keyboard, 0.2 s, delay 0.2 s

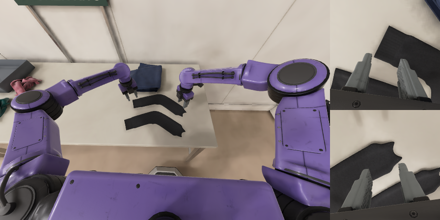R 111 564 416, 0 100 0, 50 0 -86, 45. L -218 577 475, 0 100 1, 85 0 53, 44. Base. Head 3 57. Camera 1486, 0 84 54, 100 0 0

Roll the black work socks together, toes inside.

R> a5 f19 w2 q6 L> d8 f16 w6 i1 e5 j1
